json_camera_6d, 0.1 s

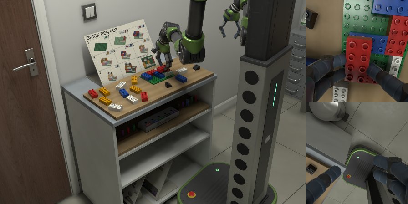R 444 -385 2026, 4 86 51, 98 7 -19, 46, tips 0 -32 145, 12 31 147, -12 31 147. L 63 -202 1978, 7 88 47, -64 -32 70, 25, tips 0 21 144, 12 -21 147, -12 -21 147. Base. Camera 930, -3 -86 -51
{"right": {"position": [0.444, -0.385, 2.026], "rotation": [0.199, -0.506, 0.839, 0.979, 0.072, -0.189], "gripper": 0.046, "thumb": [0.000, -0.032, 0.145], "index": [0.012, 0.031, 0.147], "middle": [-0.012, 0.031, 0.147]}, "left": {"position": [0.063, -0.202, 1.978], "rotation": [-0.765, 0.352, -0.540, -0.640, -0.324, 0.696], "gripper": 0.025, "thumb": [0.000, 0.021, 0.144], "index": [0.012, -0.021, 0.147], "middle": [-0.012, -0.021, 0.147]}, "base": [0.000, 0.000, 0.000]}

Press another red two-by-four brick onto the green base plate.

{"right": {"position": [0.444, -0.385, 2.026], "rotation": [0.199, -0.507, 0.839, 0.979, 0.071, -0.189], "gripper": 0.046, "thumb": [0.000, -0.032, 0.145], "index": [0.012, 0.032, 0.146], "middle": [-0.012, 0.032, 0.146]}, "left": {"position": [0.015, -0.171, 1.945], "rotation": [-0.769, 0.343, -0.539, -0.636, -0.321, 0.702], "gripper": 0.010, "thumb": [0.000, -0.009, 0.129], "index": [0.012, 0.005, 0.136], "middle": [-0.012, 0.004, 0.136]}, "base": [0.000, 0.000, 0.000]}
